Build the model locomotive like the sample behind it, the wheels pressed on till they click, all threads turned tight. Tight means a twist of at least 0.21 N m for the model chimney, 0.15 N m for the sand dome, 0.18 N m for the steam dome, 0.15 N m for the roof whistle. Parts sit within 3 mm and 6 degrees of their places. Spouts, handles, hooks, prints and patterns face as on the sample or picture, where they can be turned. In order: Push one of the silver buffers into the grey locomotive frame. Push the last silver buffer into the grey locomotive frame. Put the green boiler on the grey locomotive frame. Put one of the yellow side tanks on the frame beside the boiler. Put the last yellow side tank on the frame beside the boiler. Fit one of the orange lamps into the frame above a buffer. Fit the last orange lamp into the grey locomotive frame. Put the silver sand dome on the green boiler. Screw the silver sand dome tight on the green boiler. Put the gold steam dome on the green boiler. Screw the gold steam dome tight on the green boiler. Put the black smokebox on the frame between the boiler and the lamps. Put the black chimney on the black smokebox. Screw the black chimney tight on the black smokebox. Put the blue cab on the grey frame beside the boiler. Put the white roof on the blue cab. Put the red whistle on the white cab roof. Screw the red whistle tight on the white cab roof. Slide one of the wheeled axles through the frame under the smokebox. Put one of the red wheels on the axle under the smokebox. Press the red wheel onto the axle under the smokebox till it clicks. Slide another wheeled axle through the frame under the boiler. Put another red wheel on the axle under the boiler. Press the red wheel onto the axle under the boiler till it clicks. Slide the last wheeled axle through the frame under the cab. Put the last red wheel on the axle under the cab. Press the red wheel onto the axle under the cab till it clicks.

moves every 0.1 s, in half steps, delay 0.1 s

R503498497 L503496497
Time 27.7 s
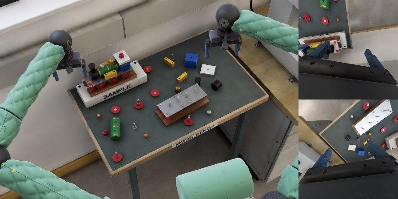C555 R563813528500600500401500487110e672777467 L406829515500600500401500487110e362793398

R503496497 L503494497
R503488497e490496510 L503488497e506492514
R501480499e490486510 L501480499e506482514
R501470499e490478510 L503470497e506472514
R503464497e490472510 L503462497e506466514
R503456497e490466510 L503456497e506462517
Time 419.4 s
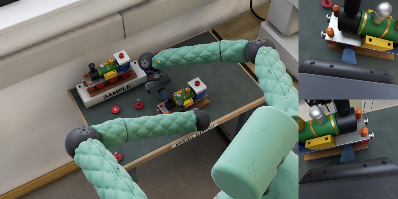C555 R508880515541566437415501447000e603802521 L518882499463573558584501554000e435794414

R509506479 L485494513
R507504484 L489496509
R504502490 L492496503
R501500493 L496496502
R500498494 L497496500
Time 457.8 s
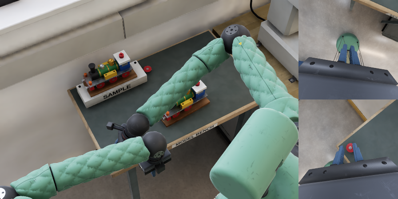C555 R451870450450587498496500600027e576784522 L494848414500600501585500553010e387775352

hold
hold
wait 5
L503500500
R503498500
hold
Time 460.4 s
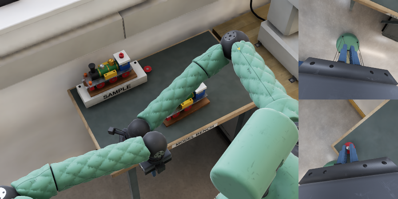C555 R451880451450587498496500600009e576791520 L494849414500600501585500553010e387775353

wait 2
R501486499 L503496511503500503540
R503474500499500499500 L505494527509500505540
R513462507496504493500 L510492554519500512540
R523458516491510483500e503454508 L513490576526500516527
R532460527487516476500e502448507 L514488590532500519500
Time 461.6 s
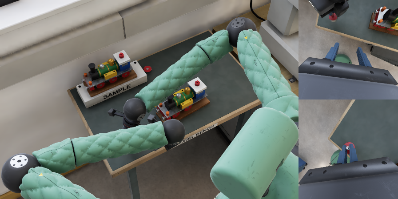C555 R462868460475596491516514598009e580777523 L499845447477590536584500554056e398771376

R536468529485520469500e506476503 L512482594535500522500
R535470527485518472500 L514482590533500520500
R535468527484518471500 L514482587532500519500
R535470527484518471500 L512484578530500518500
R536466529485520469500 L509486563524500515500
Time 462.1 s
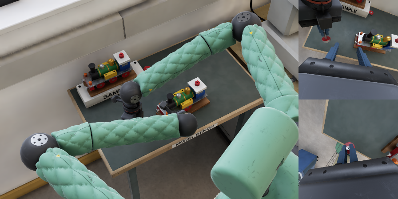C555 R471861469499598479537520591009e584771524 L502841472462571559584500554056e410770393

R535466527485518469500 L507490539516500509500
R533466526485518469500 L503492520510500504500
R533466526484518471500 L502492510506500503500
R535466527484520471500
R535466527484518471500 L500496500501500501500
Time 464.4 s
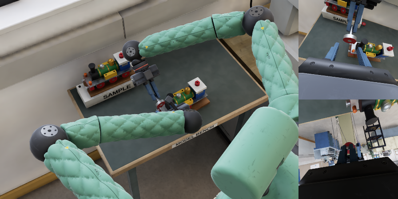C555 R496837492543561433584500554009e594766525 L503840481457561567584500554056e416769400

hold
hold
hold
R498496496 L498496496
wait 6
L494498503
L490496510
L486496517503500500500
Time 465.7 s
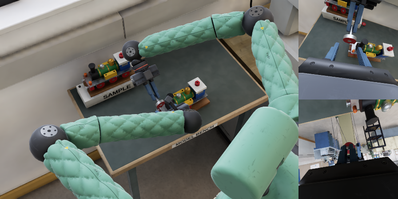C555 R496837492543561433584500554009e594766525 L502840481457561567584500554056e415769399

L488494519
L490496513
L494494506
L499496501
hold
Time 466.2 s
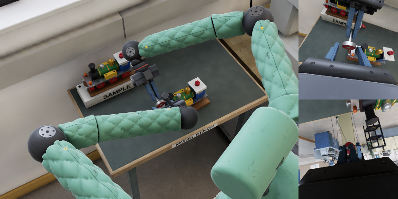C555 R496837492543561433584500554009e594766525 L499839485457560567584500554056e414768398

hold
L498496496500500500460
L498498496500500500460
L500498497500500500460
L501498496500500500460
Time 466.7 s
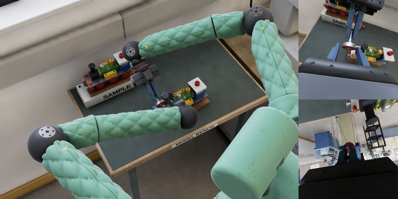C555 R496837492542561433584500554009e594766525 L499839486457560567584500554041e414768398

L501496496500500500490
L501496496500500500490
L500496497500500500490
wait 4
R500496497500500500521
hold
hold
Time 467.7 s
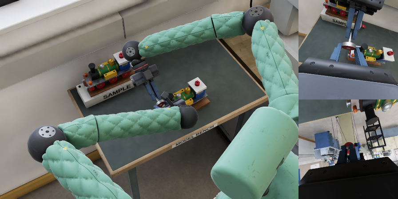C555 R496837492542561433584500554009e594766525 L499839486457560567584500554039e414768398

hold
R497494500
R493486507
R487476526502498504500 L505496491
R481468546503494508500e474490498 L512498484
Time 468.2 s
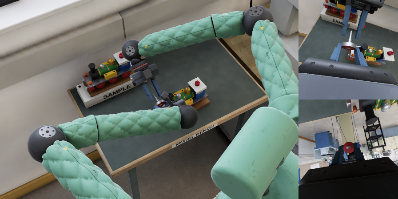C555 R495836493542561433584500554030e593766525 L499839486457560567584500554039e414768398

R482470563507490515524e477486498 L525496485
R489476570512486522500e487490499 L538490495500500500500
R495484575513484529500e500496500 L560486507499500499500
R498488578514482532500e503494500 L581480519496500499500
R498494575515482531500e503498500 L598482527496500499500
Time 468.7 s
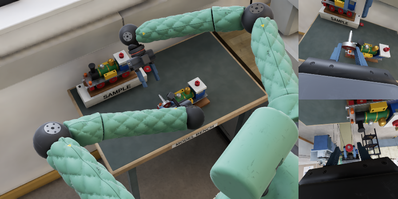C555 R491830509538571441578510562054e594761525 L507838485458561567584500554039e419769404

R495494575515480531500 L605486531497500497500
R492496575515480531500 L604498530497502497500
R493500574515482531500 L598512527497502497500
R492500572515482531500 L587530525497500497500
R493502571515482531500 L575552519497500497500
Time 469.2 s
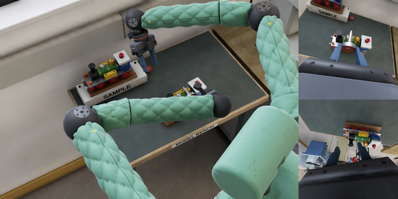C555 R490830530524586456562522576054e599760526 L533838494459564565585500553039e440773420

R492506567515482531500 L558572514497500497500
R493514565514482532500 L546590510496500496500
R493522560514482532500 L536602509496500496500
R493526554515482531500 L533604506497502497500
R491534550515482531500e510526501 L531600505497502497500
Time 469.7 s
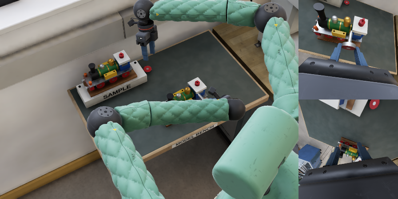C555 R488834548504595468541527587054e605763526 L548858499460568562584500554039e455787427

R493542543515482531500 L528586505497500497500e537554505
R492548537514482532500 L519568509497500497500
R492554531514482532500 L506544517
R492562528514482532500 L492526523
R491564524515482531500 L485510524500500500500
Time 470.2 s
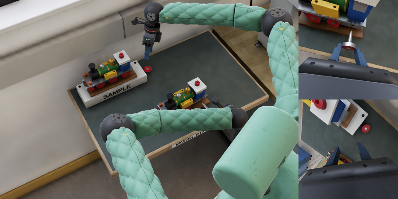C555 R486846560482596479519525595054e613770525 L554879502462570560585500553039e463799428

R492564523515482531500 L485500519
R494566524514482532500 L490496513
R495566523514482532500 L496494504
R493564521514482532500
R493562521514482532500
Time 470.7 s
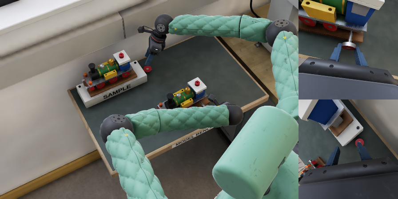C555 R483863567459590485497515599054e619783524 L551881507462571560585500553039e462799428

R493560521515484531500
R495552517513486527500
R497540511509490520500e483552492
R497522506505494513500e480536495 L500496497
R497510503503496508500
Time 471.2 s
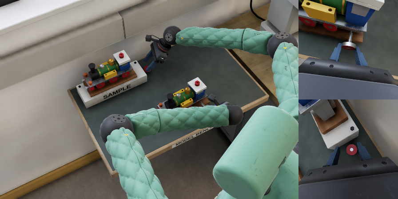C555 R482879572440579486481502598054e622797521 L551881507462571560585500553039e462799428

R499502499
hold
hold
hold
R500496497
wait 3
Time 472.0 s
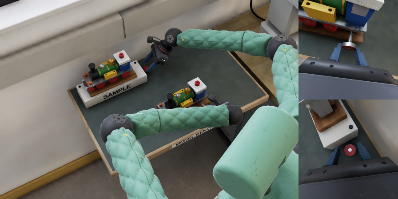C555 R482881573437577486479501598054e622799521 L551881507462571560585500553039e462799428

hold
hold
R500494497
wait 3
R499504499501498501500
R499512499
R497520497
R497518497
R498516496
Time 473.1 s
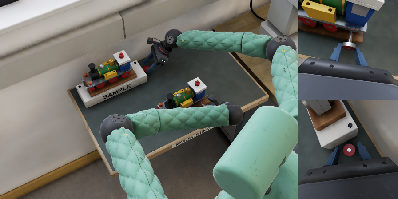C555 R481883573437576486478500598054e621801520 L551881507462571560585500553039e462799428

R500510497
hold
hold
R500494497500500500460
R500496497500500500460
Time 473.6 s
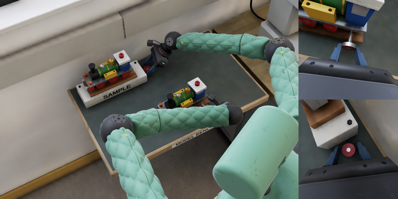C555 R481887573437576486478500598054e620802520 L551881507462571560585500553039e462799428

R500496497501500499460
R500496497501500499490
R500496497500500500490
R500496497500500500490
hold
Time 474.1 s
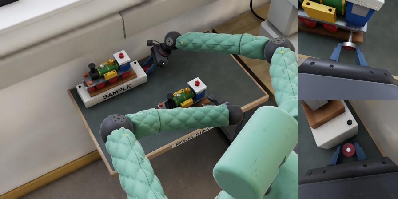C555 R481886573437576486478500598039e620802520 L551881507462571560585500553039e462799428

hold
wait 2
R501484496
R503472494500502497500
R512464490496508490500
R524466481491512480500
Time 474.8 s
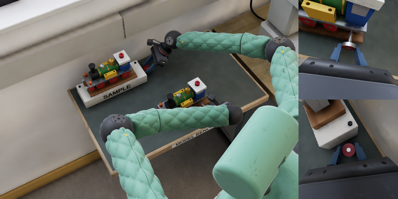C555 R482884573438577486478500598039e621801520 L551881507462571560585500553039e462799428

R532472475489516473500
R537482472488518469500
R539490471486520468500
R539490471485520466500
R537490469486520468500e479474508
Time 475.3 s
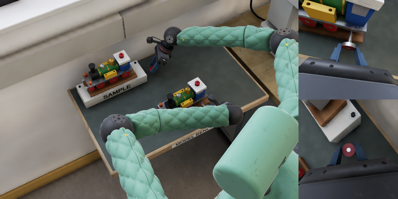C555 R490880568454588486495513599039e624791522 L551881507462570560585500553039e462799428

R539492471486520468500
R539494471486518468500
R539494468485518466500
R539494468486520468500
R540496466486520468500
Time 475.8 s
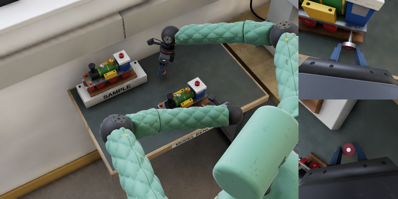C555 R500879561478596481517523596039e622783523 L551881507462571560585500553039e462799428

R539496468486520468500
R539494468485520466500
R539496468485520466500
R537494467486518468500
R539494468486518468500e469500504
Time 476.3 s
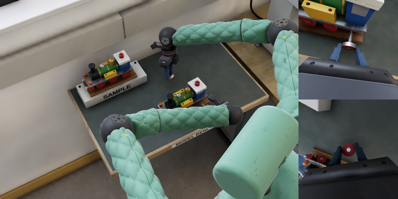C555 R510879554502596471542526587039e620781524 L551881507462571560585500553039e462799428

R539494468486518468500e466500504
R539496468485520466500
R535498467486520468500
R536500468486520468500
R537500467486520468500
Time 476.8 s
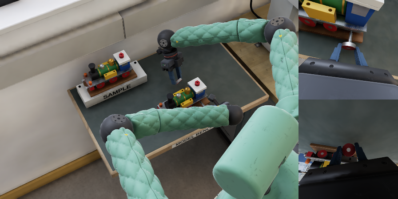C555 R520879546523588458563520575039e616779525 L551881507462571560585500553039e462799428

R536502468485518469500
R533504468486518468500
R533504468486520468500
R533502465488520469500
R532502467489514476500
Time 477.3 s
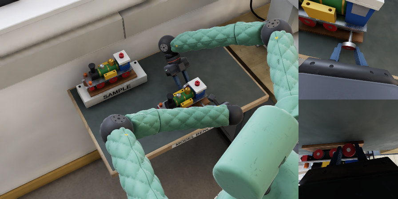C555 R529880538537573442579508561039e614782524 L551881507462571560585500553039e462799428

R526500470493508485500
R516498477497504492500
R507496484
R503496491
hold
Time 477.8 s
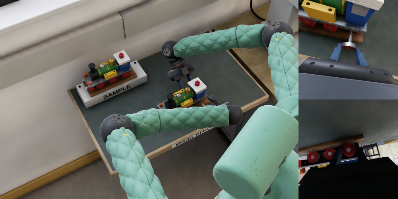C555 R535881532541565436584500554039e615784524 L551881507462571560585500553039e462799428

hold
hold
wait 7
R501496496 L499496499
R501496493500502500500 L499496501
R503496491 L497496503500498500500
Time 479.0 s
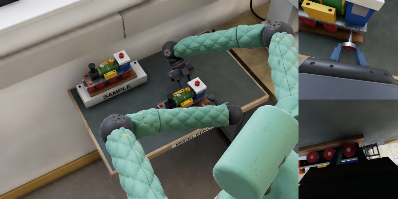C555 R535881532541565436584500554039e616784524 L551881507462571560585500553039e462799428

R503496491 L497498503
R503496491e482504502 L496498504
R501496490 L494496506
R501496493 L492494506
R503496494 L492496506
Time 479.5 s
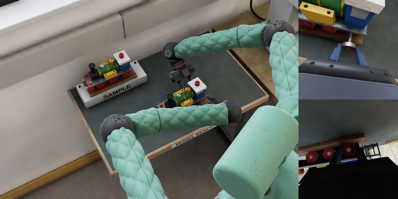C555 R536881530541565435584500554039e617783524 L550881509462571559584500554039e462799428

L494496506
L496496507
L496496507
L493496507
L493496507
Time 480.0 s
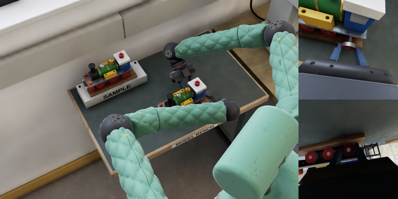C555 R536881530541565435584500554039e617783524 L548881512462571559584500554039e462799428

L493496507
L494496506
L494494506
L494494506
L494496506
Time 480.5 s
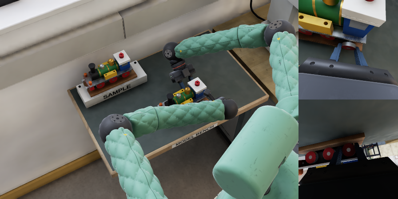C555 R536881530541565435584500554039e617783524 L546881514462571559584500554039e462799428

L494496506
L493496507
L493496507
L493496507
L493496507
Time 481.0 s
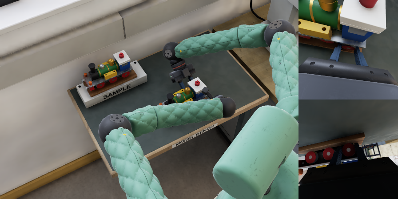C555 R536881530541565435584500554039e617783524 L545881517462571560584500554039e461798428

L494496506
L494496506
L494496506
L493496507
L492496509
